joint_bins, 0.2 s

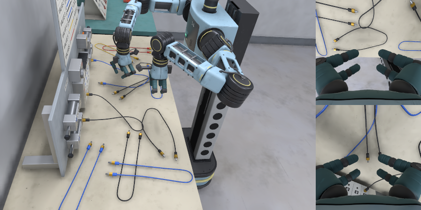R joints 94 3 -101 80 96 -80 -48, 444 60 97, 0 0 -100, -57 82 0, 36, tips 19 -26 111, 19 26 110, -19 26 110, -19 -26 110. L joints 127 91 -113 139 -80 100 -41, 313 303 192, 0 0 -100, 0 -100 0, 36, tips 19 26 111, 19 -26 110, -19 -26 110, -19 26 110. Torso joints 686. Base. Camera 485 1137 842, -17 -74 -65, -99 13 11

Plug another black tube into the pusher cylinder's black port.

128 128 128 129 128 128 129 82 128 128 128 128 128 128 128 128 128 128 128 128 128 129 128 128 128 128 128 82 128 128 128 128 128 128 128 128 128 128 128 128 128 129 116 128
